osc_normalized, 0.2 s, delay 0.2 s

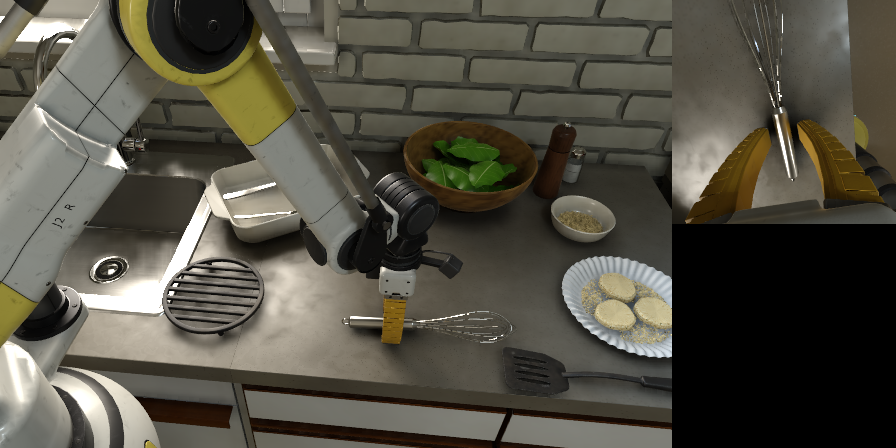R 449 344 922, 0 0 -100, 0 -100 0, 40. Camera 411 -208 1620, -8 75 -65, 99 10 0

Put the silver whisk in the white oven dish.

[0.000, 0.000, 0.000, 0.000, 0.000, 0.000, 0.75]
